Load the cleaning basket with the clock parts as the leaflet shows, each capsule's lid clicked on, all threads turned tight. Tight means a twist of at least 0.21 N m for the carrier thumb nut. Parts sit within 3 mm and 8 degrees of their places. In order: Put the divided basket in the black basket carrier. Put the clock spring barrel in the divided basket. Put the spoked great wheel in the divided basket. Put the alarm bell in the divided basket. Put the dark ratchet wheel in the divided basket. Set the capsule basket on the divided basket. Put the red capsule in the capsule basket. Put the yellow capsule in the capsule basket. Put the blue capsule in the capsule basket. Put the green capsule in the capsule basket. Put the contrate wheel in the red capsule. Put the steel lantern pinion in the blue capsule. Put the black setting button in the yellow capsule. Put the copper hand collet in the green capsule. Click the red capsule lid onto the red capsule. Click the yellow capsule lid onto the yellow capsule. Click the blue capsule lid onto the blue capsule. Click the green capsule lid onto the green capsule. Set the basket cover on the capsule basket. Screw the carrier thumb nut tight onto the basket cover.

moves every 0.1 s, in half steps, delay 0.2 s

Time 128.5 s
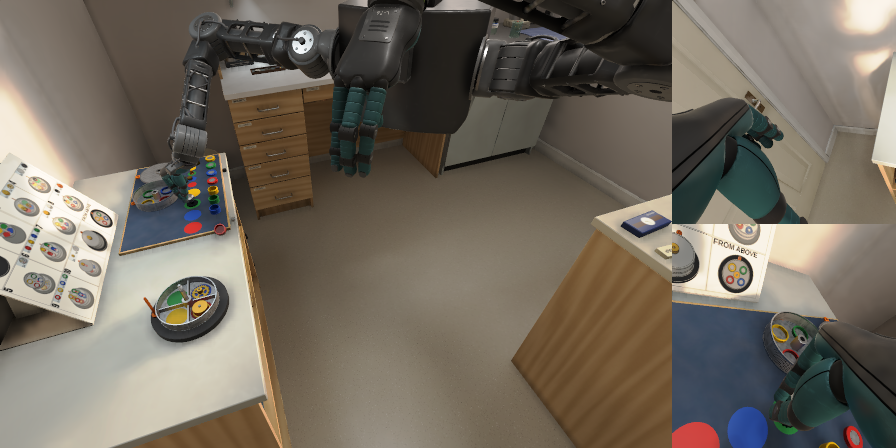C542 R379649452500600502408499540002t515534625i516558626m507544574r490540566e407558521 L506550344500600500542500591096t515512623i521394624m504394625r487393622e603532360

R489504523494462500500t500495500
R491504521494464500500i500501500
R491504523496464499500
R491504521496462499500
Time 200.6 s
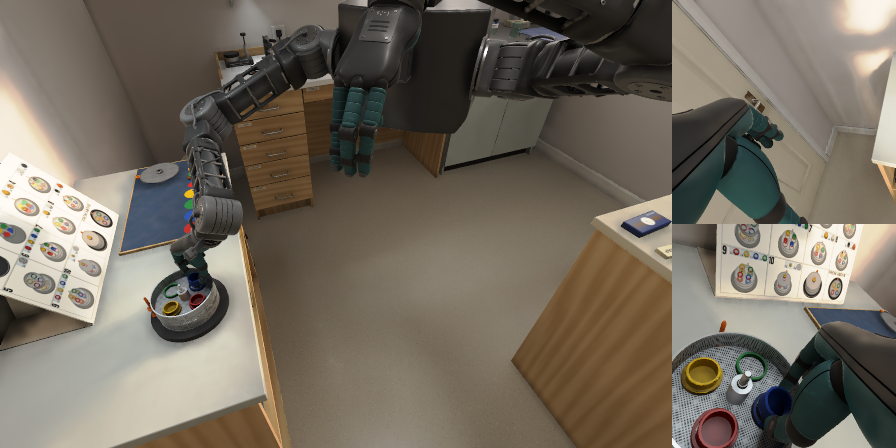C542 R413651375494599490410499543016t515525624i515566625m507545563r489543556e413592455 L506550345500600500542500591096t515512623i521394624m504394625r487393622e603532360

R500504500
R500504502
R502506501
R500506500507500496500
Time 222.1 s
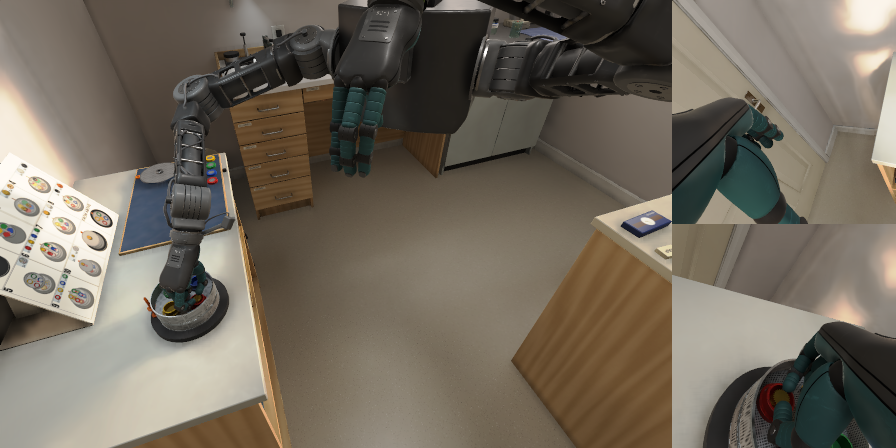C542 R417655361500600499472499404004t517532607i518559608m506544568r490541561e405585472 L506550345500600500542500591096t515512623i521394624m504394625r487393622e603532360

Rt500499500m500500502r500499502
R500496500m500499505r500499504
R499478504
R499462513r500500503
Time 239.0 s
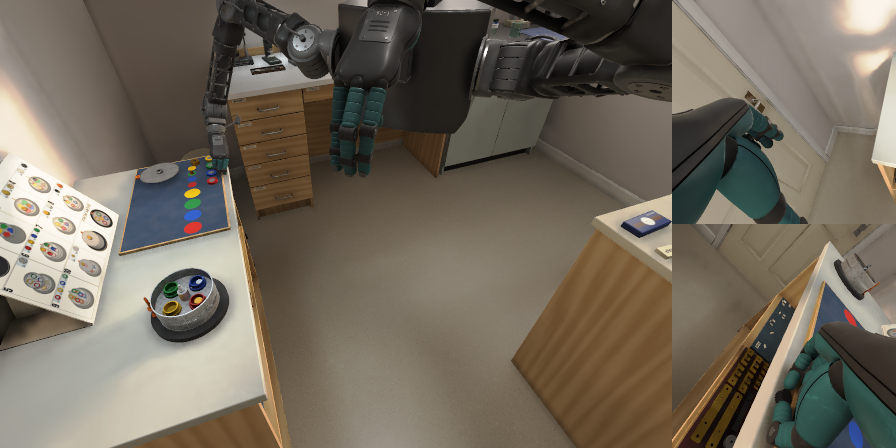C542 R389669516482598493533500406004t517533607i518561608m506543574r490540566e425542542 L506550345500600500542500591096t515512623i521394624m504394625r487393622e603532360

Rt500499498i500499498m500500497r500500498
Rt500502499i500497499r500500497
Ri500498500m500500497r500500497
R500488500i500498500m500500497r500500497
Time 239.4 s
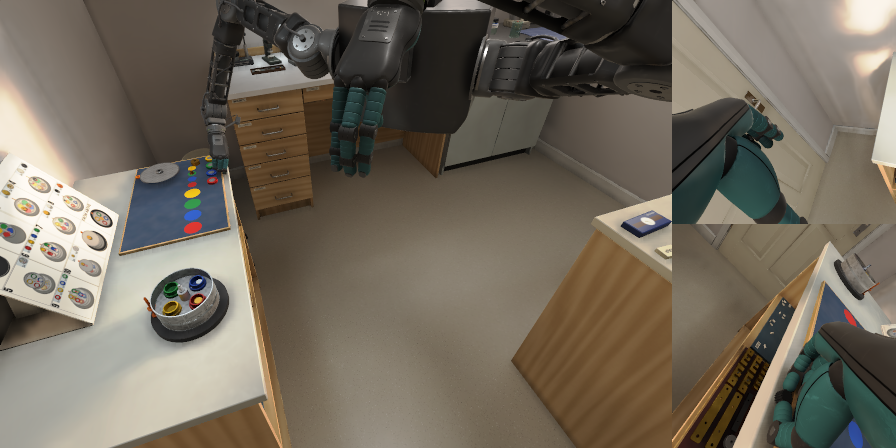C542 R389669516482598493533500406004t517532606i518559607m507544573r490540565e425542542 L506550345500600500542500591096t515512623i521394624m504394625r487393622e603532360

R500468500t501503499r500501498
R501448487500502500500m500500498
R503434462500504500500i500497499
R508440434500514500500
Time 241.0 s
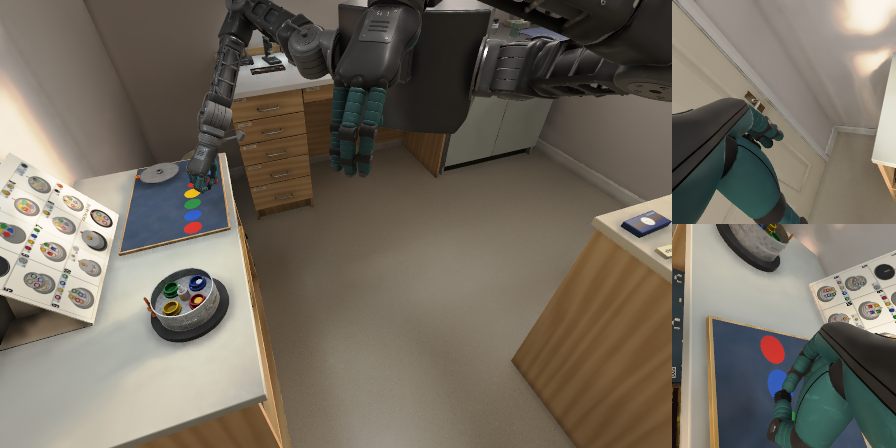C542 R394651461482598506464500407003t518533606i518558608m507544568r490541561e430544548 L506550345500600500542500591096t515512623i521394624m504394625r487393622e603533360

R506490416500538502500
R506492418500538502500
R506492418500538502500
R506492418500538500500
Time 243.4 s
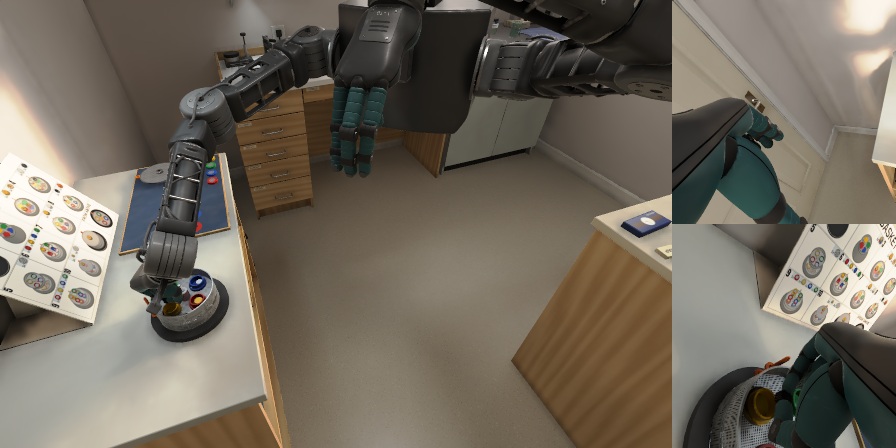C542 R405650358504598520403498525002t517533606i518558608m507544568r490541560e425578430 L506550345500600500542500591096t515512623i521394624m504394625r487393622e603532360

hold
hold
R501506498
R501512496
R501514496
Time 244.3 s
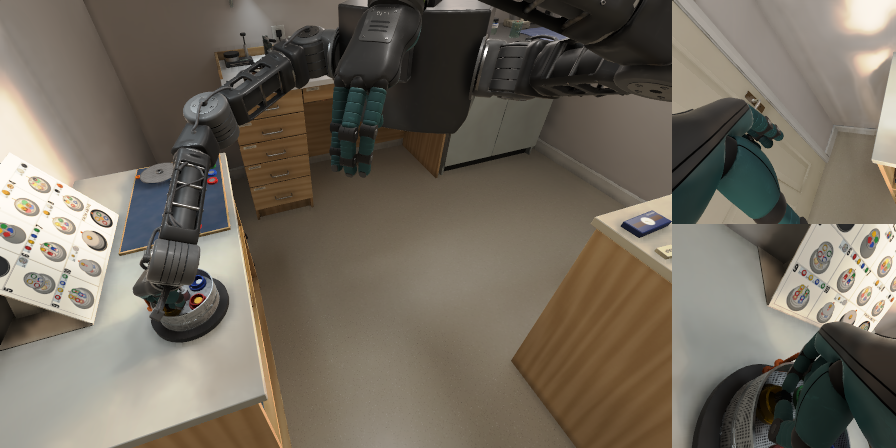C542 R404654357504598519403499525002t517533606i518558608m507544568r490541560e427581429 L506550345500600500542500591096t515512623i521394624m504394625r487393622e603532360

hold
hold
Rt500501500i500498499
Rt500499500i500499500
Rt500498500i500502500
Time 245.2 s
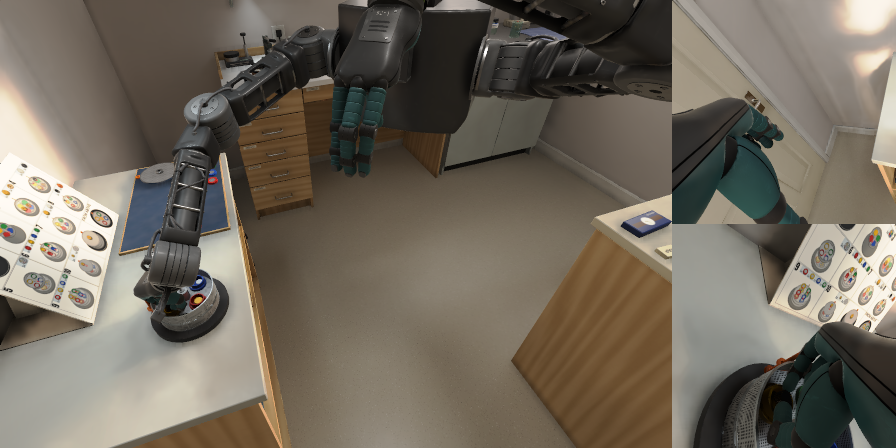C542 R404654357504598519403499525006t517531607i518560608m507544568r490541560e427581429 L506550345500600500542500591096t515512623i521394624m504394625r487393622e603532360

R500470502m500500504r500499504
R496452516m500500504r500499504
R487442538500498500500i500499499
R480456567500494500500e434468572
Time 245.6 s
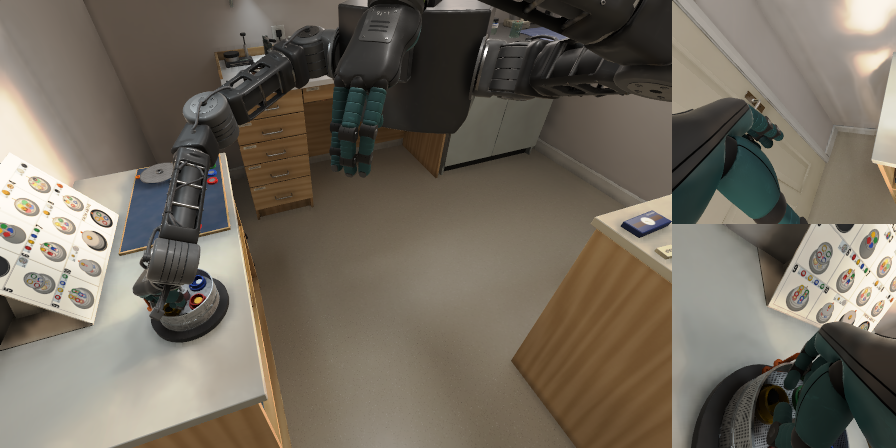C542 R405652357504598519403499525007t517531606i518563608m507543571r490540563e426580430 L506550345500600500542500591096t515512623i521394624m504394625r487393622e603532360

R475480591498490500500r500500501
R472502604498488499500
R471512608498486499500t501500500m500500501
R471512606498484499500
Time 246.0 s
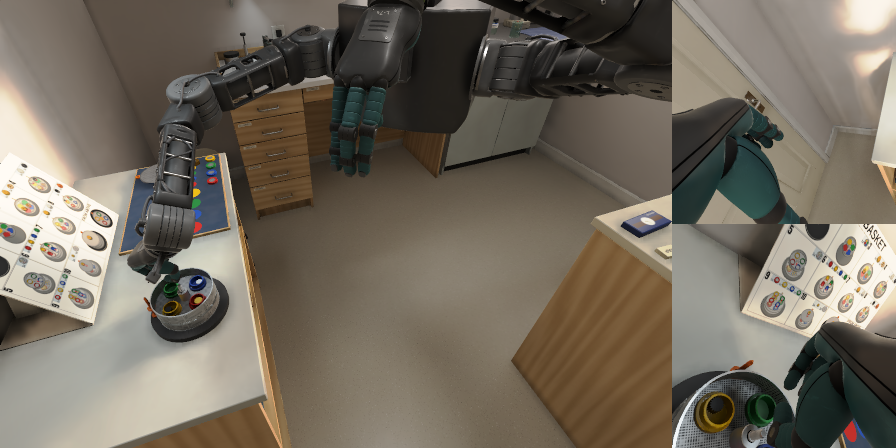C542 R401643370502598518402498521007t517531606i518563608m507543573r490540565e413574444 L506550344500600500542500591096t515512623i521394624m504394625r487393622e603532360

R471512606498484499500
R469512607498484499500
R469512607498482499500e483482620
R471512606496482499500e492476624
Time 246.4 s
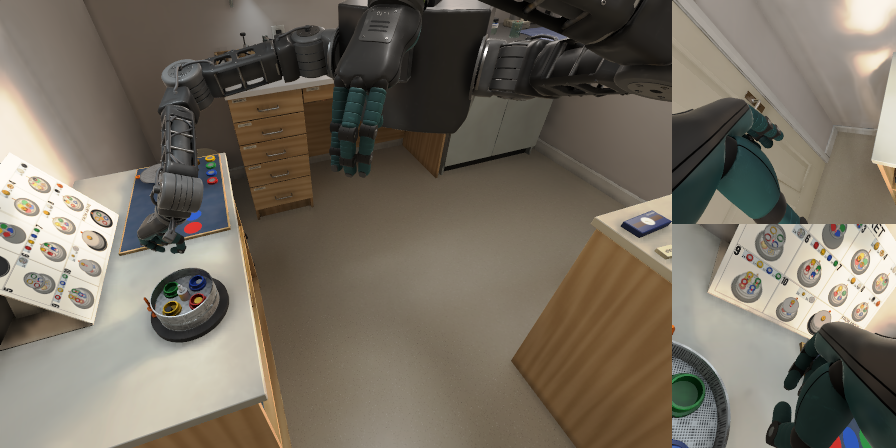C542 R394645392501599516400499510007t518531606i518563608m507543574r490540566e403573469 L506550345500600500542500591096t515512623i521394624m504394625r487393622e603532360

R471510606496482499500
R469512607498482499500
R469512607498480499500
R471512606496480499500
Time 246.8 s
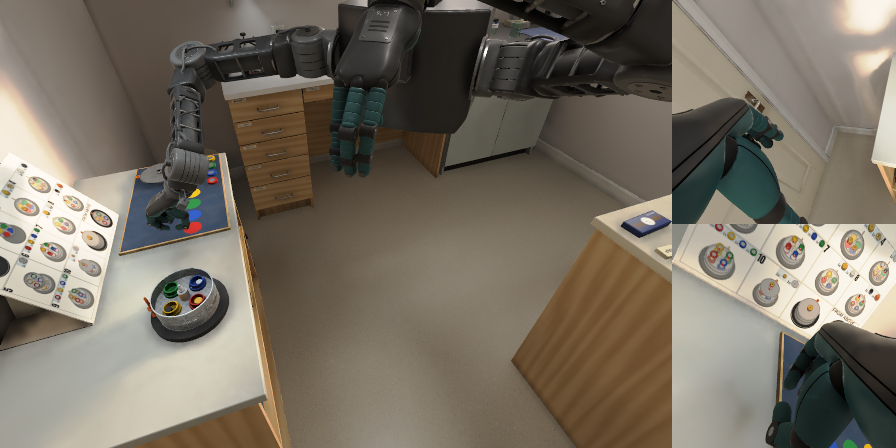C542 R388647415499599513400500496007t518531606i518563608m507543574r490540566e401569495 L506550345500600500542500591096t515512623i521394624m504394625r487393622e603532360

R471510606496482499500
R471512606496482499500
R469512607496480499500
R469512607496480499500e562470592
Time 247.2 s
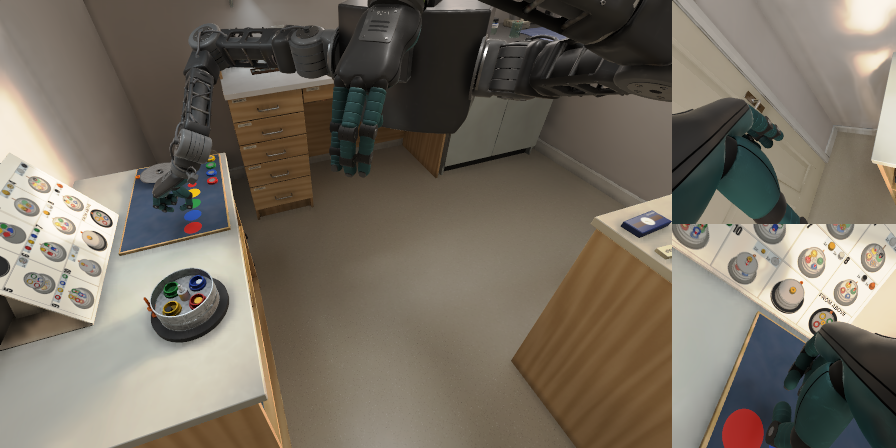C542 R381650437499599510402500482007t518531606i518563608m507543574r490540566e407563521 L506550345500600500542500591096t515512623i521394624m504394625r487393622e603532360

R469510607494482500500e566472582
R471510606494482500500e565468570
R471510606496482499500e559464555
R469510607496482499500
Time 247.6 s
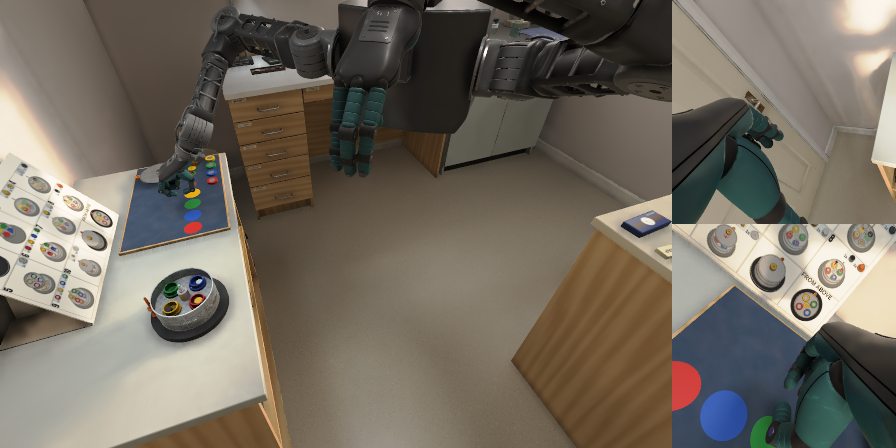C542 R374652459498600507405500468007t518531606i518563608m507543574r490540566e420557540 L506550345500600500542500591096t515512623i521394624m504394625r487393622e603532360

R469510607496484499500
R469510607496484499500
R469510605496484499500
R470510602496486501500
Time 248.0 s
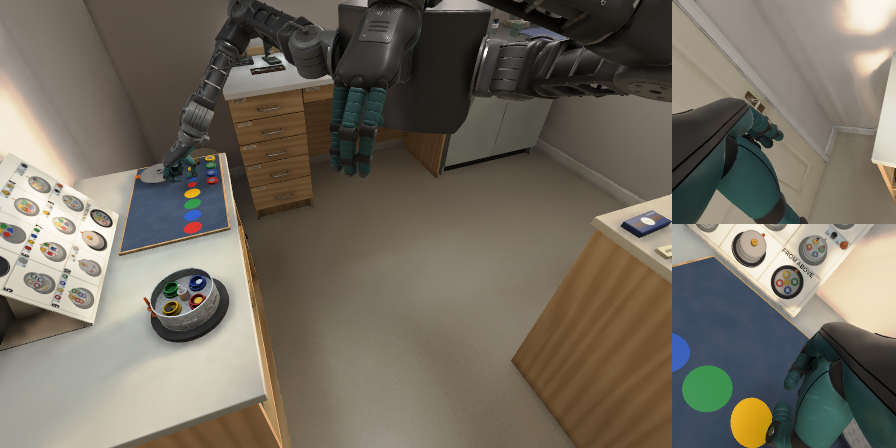C542 R368654482498600504410500456007t518531606i518563608m507543574r490540566e431549550 L506550345500600500542500591096t515512623i521394624m504394625r487393622e603533360

R472512596496486501500
R477516580498490500500
R484520558500494500500
R490518533500496500500
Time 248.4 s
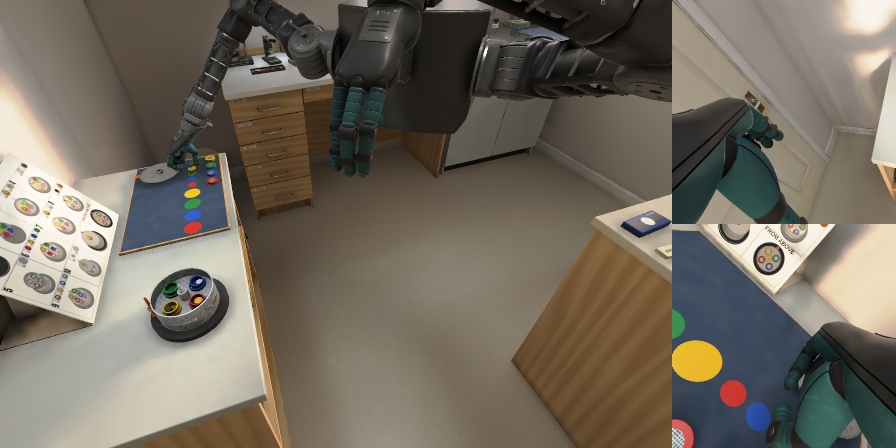C542 R362657504498600501416499446007t518531606i518563608m507543574r490540566e433541549 L506550345500600500542500591096t515512623i521394624m504394625r487393622e603533360

hold
hold
hold
R500500500
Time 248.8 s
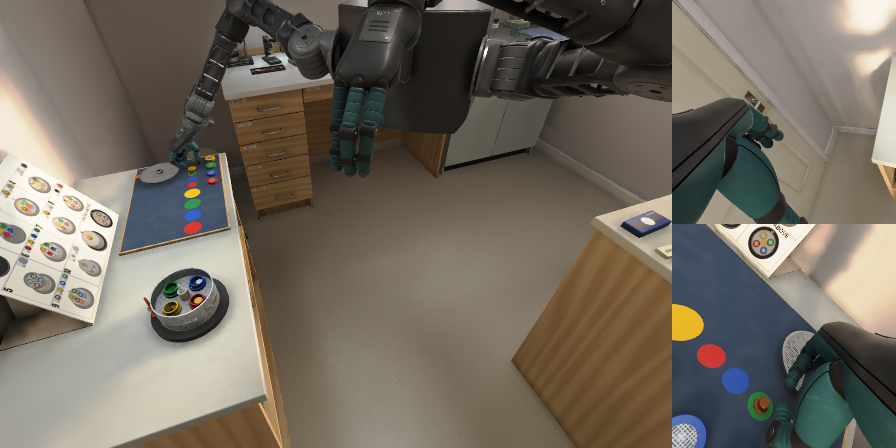C542 R359660512499600500418499443007t518531606i518563608m507543574r490540566e431542548 L506550345500600500542500591096t515512623i521394624m504394625r487393622e603533360

R501508498t500499500i500501500
R506524492
R508532492
R505532495
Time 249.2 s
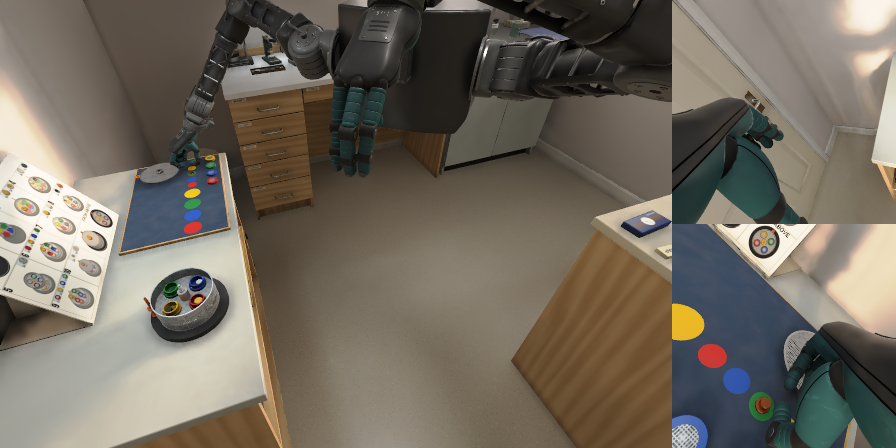C542 R359661512499600500418499443007t518531606i518563608m507543574r490540566e431543548 L506550345500600500542500591096t515512623i521394624m504394625r487393622e603533360

R502522500
hold
hold
hold
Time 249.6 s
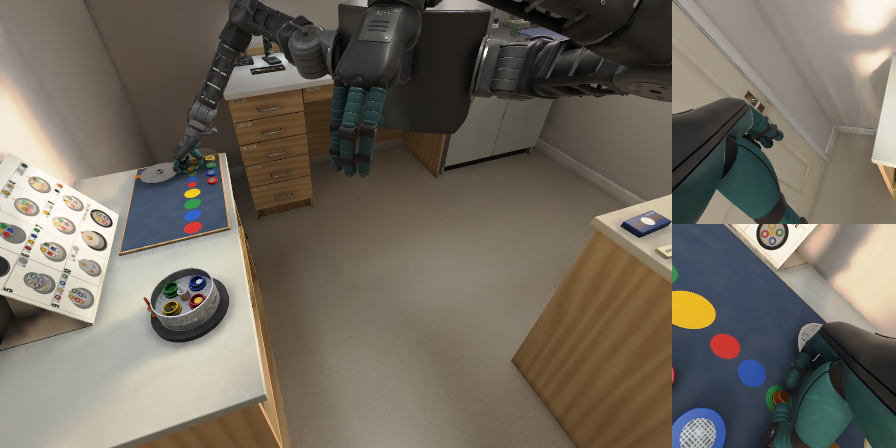C542 R360667511499600500417499444008t518530606i518564608m507543574r490540566e431549550 L506550345500600500542500591096t515512623i521394624m504394625r487393622e603533360

Rt500505500i501495500
hold
Ri500495500
Ri500495500
Rt500497500i500499500
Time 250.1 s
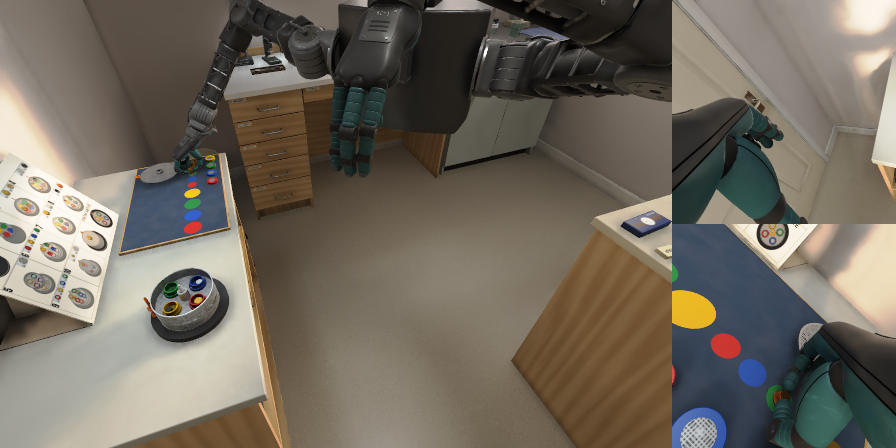C542 R360667511498600500417499444002t518534606i519559608m507543574r490540566e431549550 L506550345500600500542500591096t515512623i521394624m504394625r487393622e603533360

Rt500499499i500499499m500500498r500500498
Rm500500497r500500497
Rt500502499i500497499m500500497r500500497
R500488498m500500497r500501497
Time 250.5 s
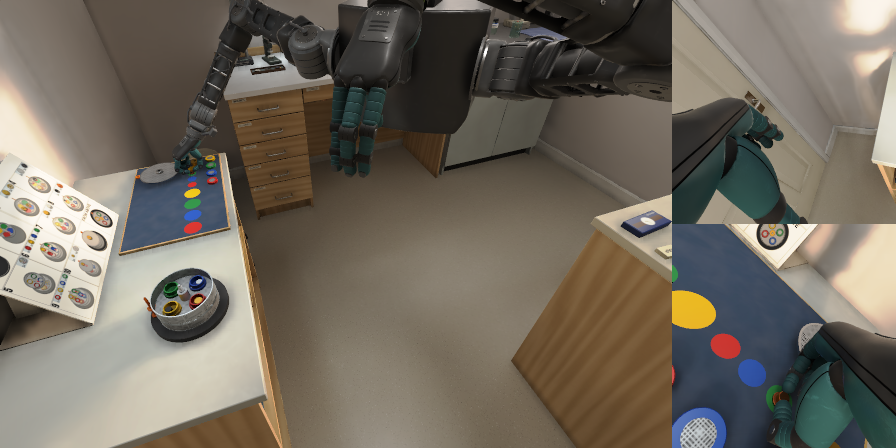C542 R360667511499600500417499444002t518533606i518558608m507543573r490540565e431549550 L506550345500600500542500591096t515512623i521394624m504394625r487393622e603533360

R500468498m500500497
R504452483t500502500
R512446456
R520456425500496498500i500498499r500500499
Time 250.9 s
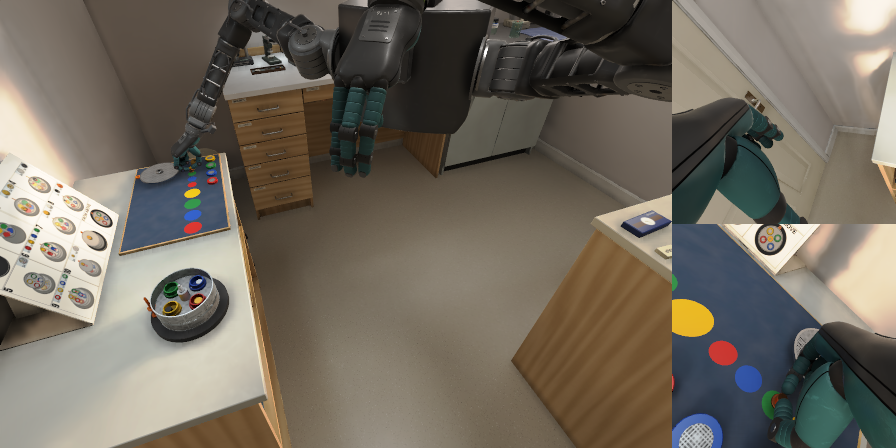C542 R360663510498600500417499444001t518534606i519556608m507543569r490541561e431546549 L506550345500600500542500591096t515512623i521394624m504394625r487393622e603533360

R524474405500494498500t500503499
R526488397500494500500
R527492394498494500500
R530492396498492500500
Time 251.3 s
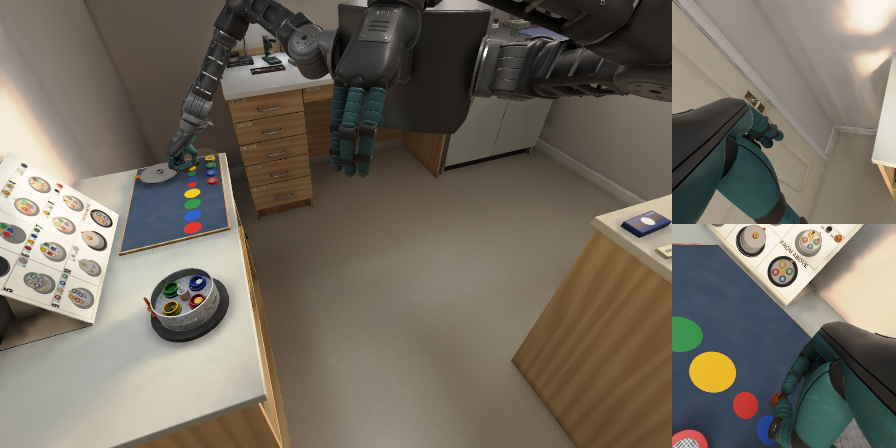C542 R365655494499600500419499441001t518534606i519556608m507543569r490541560e431540547 L506550345500600500542500591096t515512623i521394624m504394625r487393622e603533360

R528492396500492500500
R528492396500492500500
R527494394500492500500
R527492394500492500500
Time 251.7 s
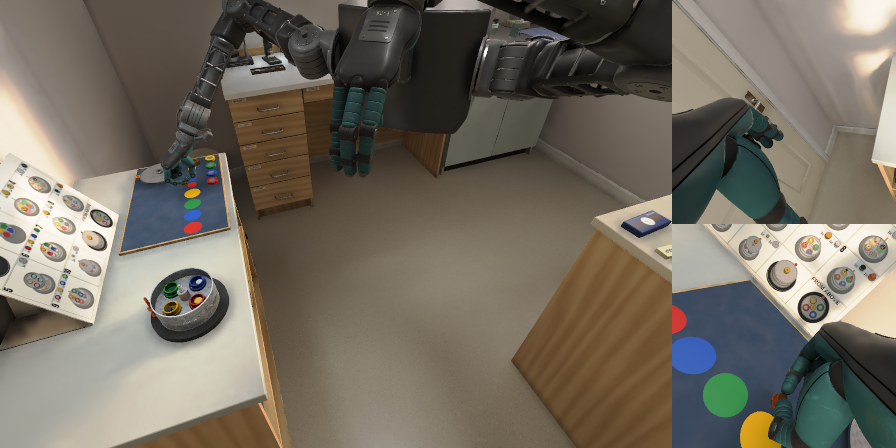C542 R371653472499600500422499437001t517534606i519556608m507543569r490541560e428545546 L506550345500600500542500591096t515512623i521394624m504394625r487393622e603532360

R527492394500494500500
R530492396500492500500
R528492396500492500500
R528492396500492500500
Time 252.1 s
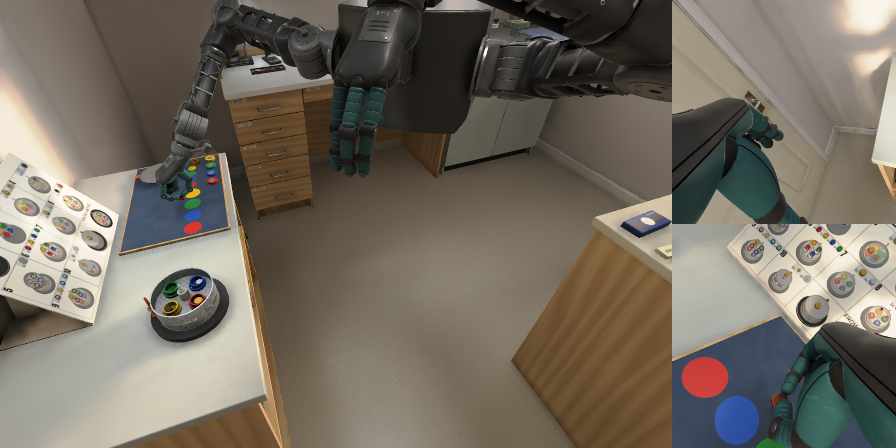C542 R377652449499600500425499433001t517534606i519556608m507543569r490541560e420551539 L506550345500600500542500591096t515512623i521394624m504394625r487393622e603532360

R527492394500492500500
R527492394500492500500
R528492396498492500500
R528492396498492500500
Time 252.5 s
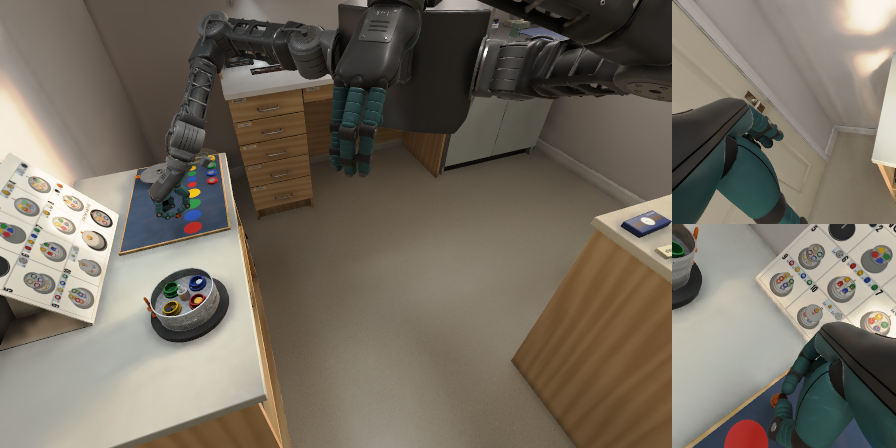C542 R383650427499600500430499429001t517534606i519556608m507543569r490541560e411558527 L506550345500600500542500591096t515512623i521394624m504394625r487393622e603532360

R528494396500492500500
R527492394500494500500
R527492394500494500500
R528492396500494500500e485522407
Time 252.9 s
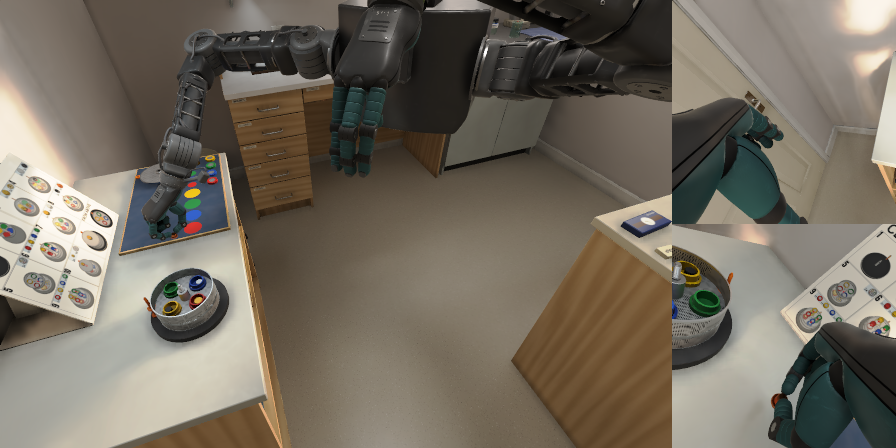C542 R389649405499600500434499425001t517534606i519556608m507543569r490541560e404566512 L506550345500600500542500591096t515512623i521394624m504394625r487393622e603532360

R528492396500492500500e491520405
R527492401498494500500
R525502411500496500500
R518512434
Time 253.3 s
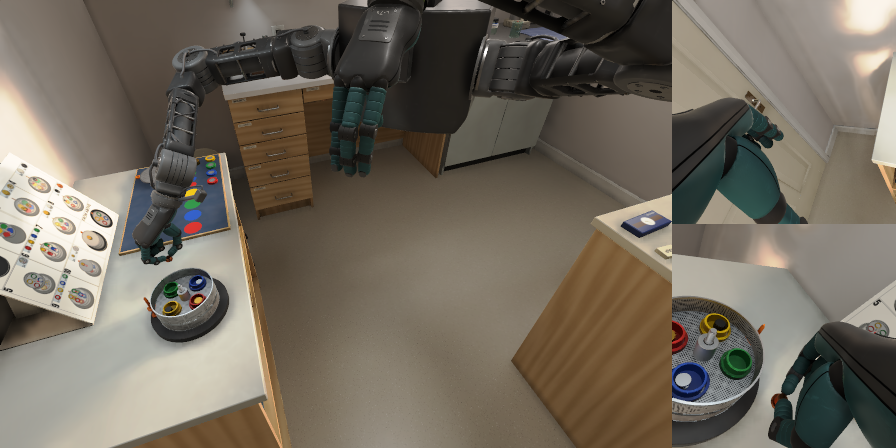C542 R395647383499600500438499422001t517534606i519556608m507543569r490541560e401572492 L506550345500600500542500591096t515512623i521394624m504394625r487393622e603532360

R510524458498498500500
R504526483
hold
hold
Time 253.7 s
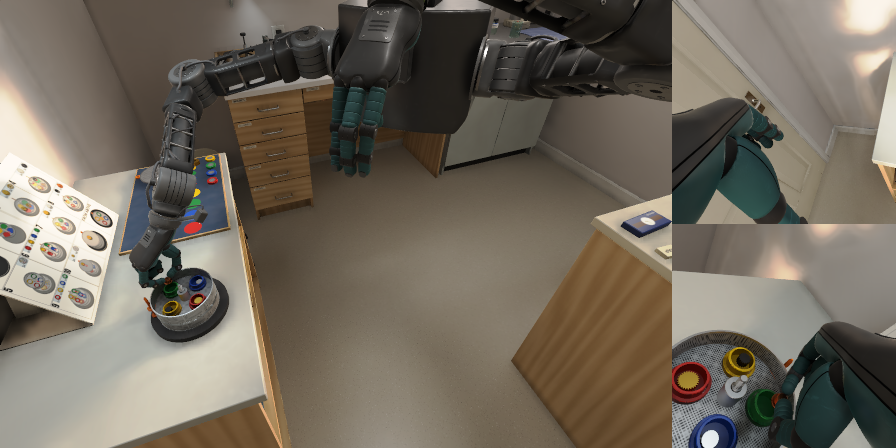C542 R398650371499600500439499421001t517534606i519556608m507543569r490541560e402577479 L506550344500600500542500591096t515512623i521394624m504394625r487393622e603532360

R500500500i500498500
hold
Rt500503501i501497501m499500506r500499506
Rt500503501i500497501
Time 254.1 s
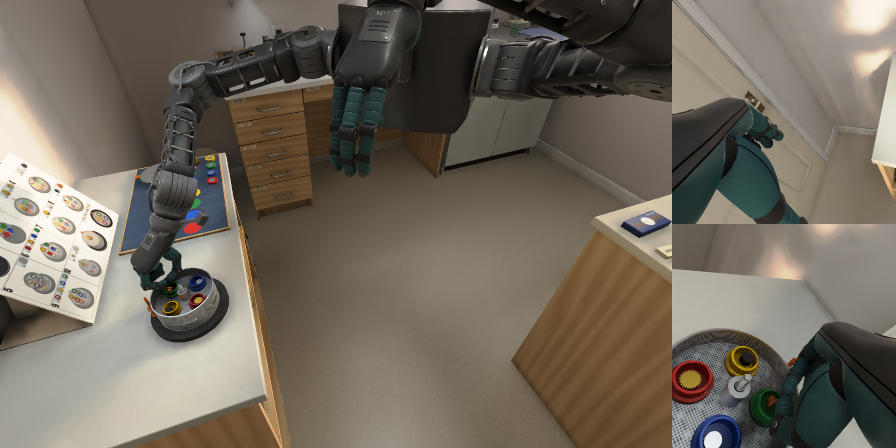C542 R399651370499600499439499421000t518537605i519554607m507543569r490541560e402577478 L506550345500600500542500591096t515512623i521394624m504394625r487393622e603532360

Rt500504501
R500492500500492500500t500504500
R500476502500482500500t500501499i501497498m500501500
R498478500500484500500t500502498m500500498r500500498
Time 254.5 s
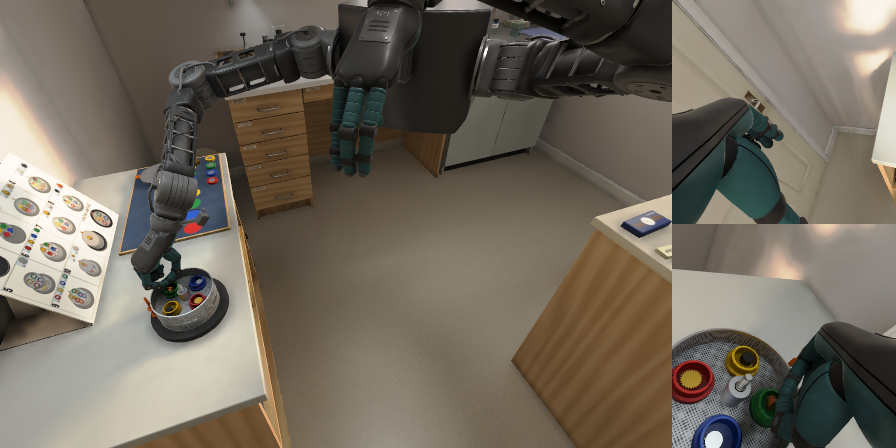C542 R399651370499600499439499420000t518540607i519552609m506543574r490540566e402578478 L506550345500600500542500591096t515512623i521394624m504394625r487393622e603532360

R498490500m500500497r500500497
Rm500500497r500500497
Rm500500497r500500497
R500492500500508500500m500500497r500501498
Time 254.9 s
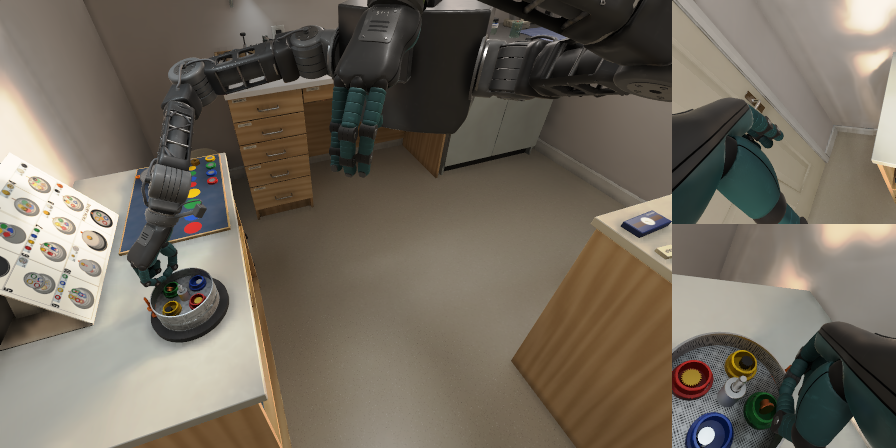C542 R399648370499600499446499416000t517540606i520551608m506543572r490540564e401576480 L506550344500600500542500591096t515512623i521394624m504394625r487393622e603532360

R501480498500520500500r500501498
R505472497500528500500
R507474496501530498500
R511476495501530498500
